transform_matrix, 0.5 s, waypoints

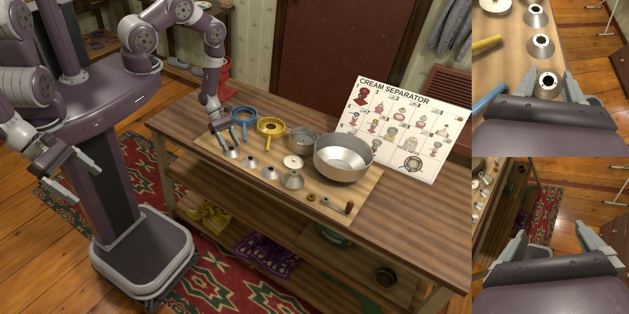R 269 -252 310, 64 24 -73, 35 -94 0, 94. L 315 337 47, 72 -27 -64, -36 -93 -1, 50. Base. Camera 900 -514 933, -41 61 -68, 83 56 1
right matrix: 0.683 0.353 0.639 0.269 0.258 -0.936 0.241 -0.252 0.683 0.000 -0.731 0.310; gripper: 0.094
left matrix: 0.598 -0.356 0.718 0.315 -0.233 -0.935 -0.269 0.337 0.767 -0.007 -0.642 0.047; gripper: 0.050
base: 0.000 0.000 0.000

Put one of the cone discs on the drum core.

right matrix: 0.683 0.353 0.639 0.268 0.258 -0.936 0.240 -0.252 0.683 0.001 -0.731 0.310
left matrix: 0.595 -0.357 0.720 0.315 -0.234 -0.934 -0.269 0.337 0.769 -0.008 -0.640 0.047; gripper: 0.032
